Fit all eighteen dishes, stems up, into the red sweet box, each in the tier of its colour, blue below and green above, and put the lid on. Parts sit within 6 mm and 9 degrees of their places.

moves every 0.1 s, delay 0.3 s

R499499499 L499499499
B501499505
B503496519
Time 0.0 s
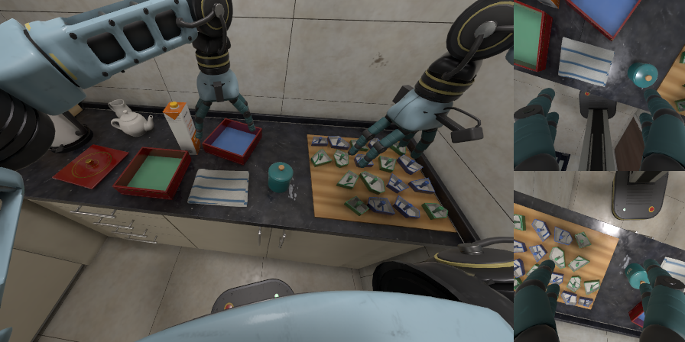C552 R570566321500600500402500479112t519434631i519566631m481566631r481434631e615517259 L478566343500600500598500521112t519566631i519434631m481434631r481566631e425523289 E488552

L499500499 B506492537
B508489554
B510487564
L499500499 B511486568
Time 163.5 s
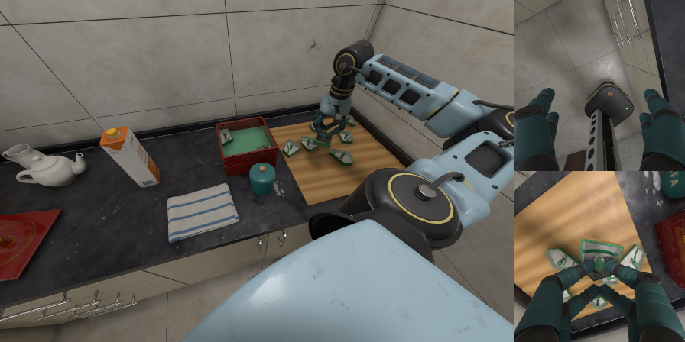C552 R550590373502600507401501515009t518488630i519513631m481506628r481493628e597548315 L383587215500600500514500599112t519566631i519434631m481434631r481566631e408556147 E460552

R412485500500476501500e442493545
R413492500500476501500e439491540
R419507500500477501500
R429523499500479501500
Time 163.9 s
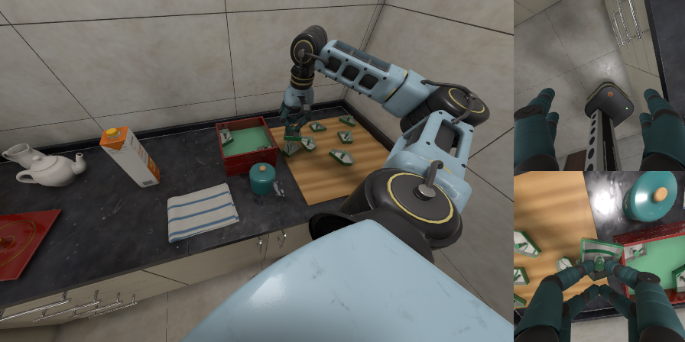C552 R521584374500600507401501487008t518488630i519512631m481506628r481494628e581547332 L383587215500600500514500599112t519566631i519434631m481434631r481566631e408556147 E460552

R450535499501485501500
R471537499501491501500
R489527499
R497515499
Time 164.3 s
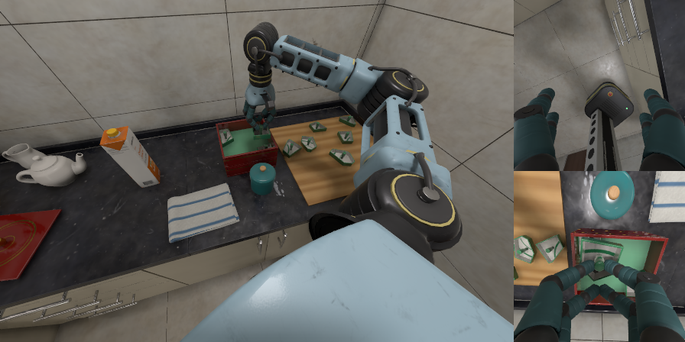C552 R495587374498600506408500462008t518488630i519512631m481506628r481494628e564546341 L383587215500600500514500599112t519566631i519434631m481434631r481566631e409556146 E460552

hold
hold
hold
R501499500
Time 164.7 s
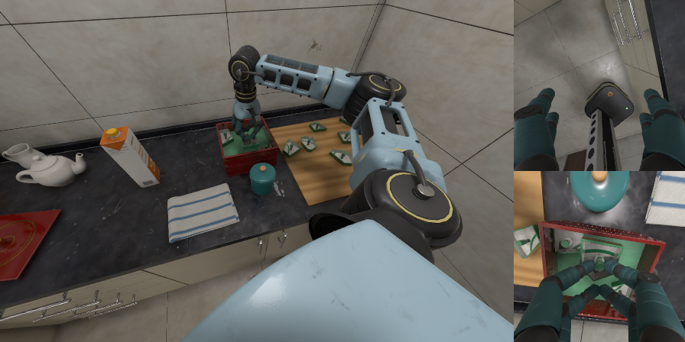C552 R490595374497600506410500457008t518488630i519512631m481506628r481494628e562548342 L383587215500600500514500599112t519566631i519434631m481434631r481566631e408556146 E460552

R502500500500499501500
R502502500500497501500
R502508500500496501500
R501517500
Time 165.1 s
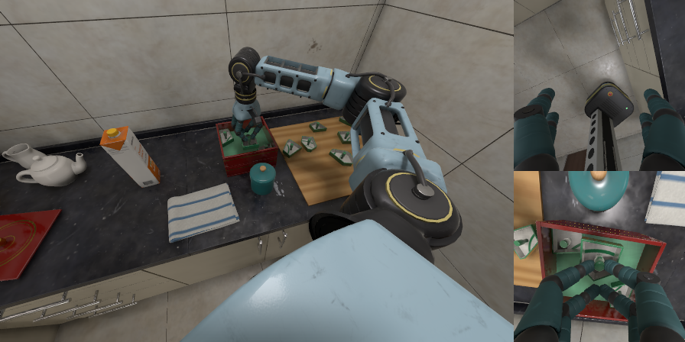C552 R490596374497600506410500457008t518488630i519512631m481506628r481494628e562548342 L383587215500600500514500599112t519566631i519434631m481434631r481566631e408556146 E460552

R501524499
R501527499
R501525499
R502520498
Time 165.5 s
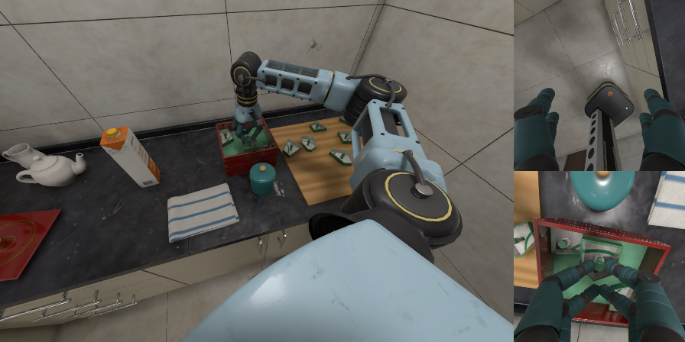C552 R490600374496600506411499454008t518488630i519512631m481506628r481494628e563549341 L383587215500600500514500599112t519566631i519434631m481434631r481566631e408556146 E460552

R503514498
R503509498500500500500
hold
R501502499
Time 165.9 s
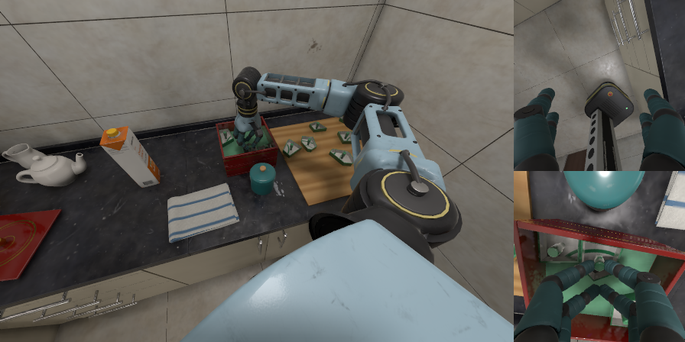C552 R491608374496600506411499454008t518488630i519512631m481506628r481494628e563552341 L383587215500600500514500599112t519566631i519434631m481434631r481566631e408556146 E460552

hold
hold
hold
hold
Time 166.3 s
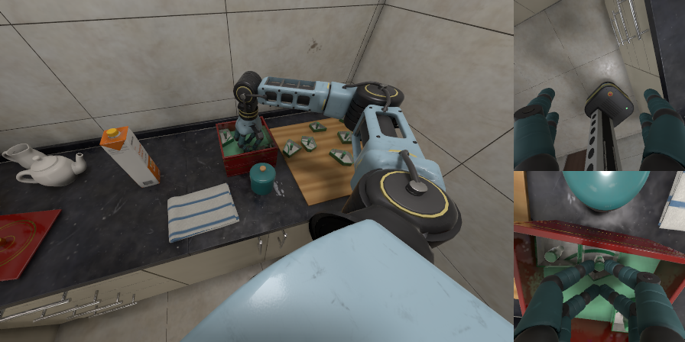C552 R491609374496600506411499454008t518488630i519512631m481506628r481494628e563552341 L383587215500600500514500599112t519566631i519434631m481434631r481566631e408556146 E460552

hold
R502499499
hold
hold
R501500499
R501500499
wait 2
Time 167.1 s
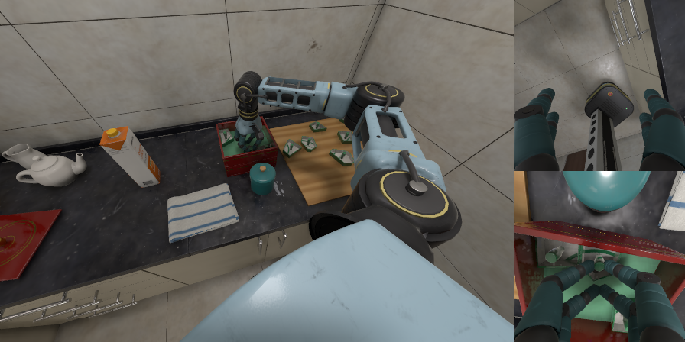C552 R491609374496600506411499454008t518488630i519512631m481506628r481494628e564552341 L383587215500600500514500599112t519566631i519434631m481434631r481566631e408556146 E460552

Rt500504499i500493498m500498499r500502499
Rt501500500i500499500m500501500r500501500
Rt500498500i500502500m500502500r500498500
Rt500497500i500503500m500503500r500497500
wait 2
R501492500m500504502r500496502
R501479500t500499500i500501500m500505502r500494502
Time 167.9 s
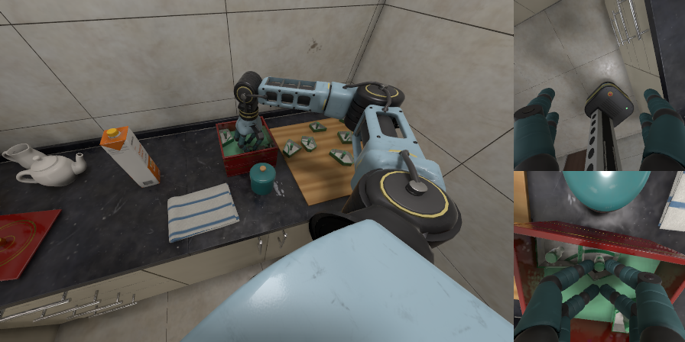C552 R491609374496600506411499454014t519485631i519515631m481509628r481491628e564552341 L383587215500600500514500599112t519566631i519434631m481434631r481566631e408556146 E460552

R501460500500496500500m500506502r500494502
R503442500499489500500
R514442505499480499500m500503501r500497501
R531460513498474499500
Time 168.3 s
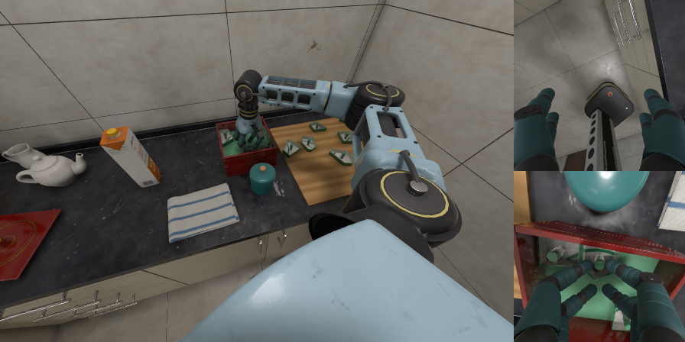C552 R491606374496600506411499454016t519484631i519516631m481513630r481487630e564551341 L383587215500600500514500599112t519566631i519434631m481434631r481566631e408556146 E460552

R548487521498469498500
R559511526498468498500
R563526528499467498500
R564534527499467498500
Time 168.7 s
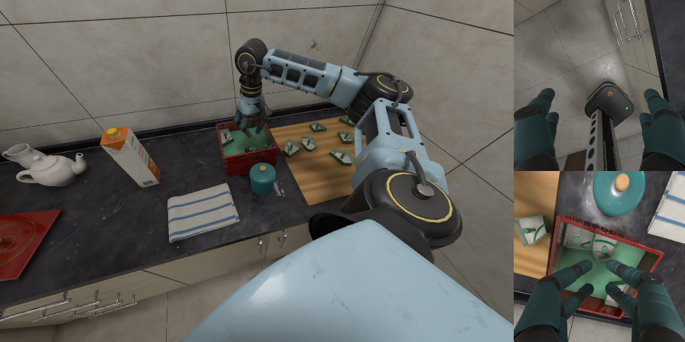C552 R497589376496600504424499435017t519483631i519517631m481516631r481484631e568547340 L383587215500600500514500599112t519566631i519434631m481434631r481566631e409556147 E460552

R559542524499467498500
R551551519500467497500
R540553514500472497500
R530547510501480498500
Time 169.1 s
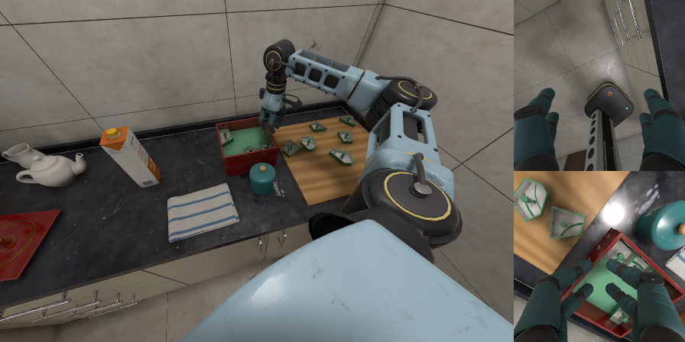C552 R517598385497600500453499412017t519483631i519517631m481516631r481484631e577549335 L383587215500600500514500599112t519566631i519434631m481434631r481566631e408556146 E460552

R519533507501489499500
R510518503501495500500
hold
R501501499
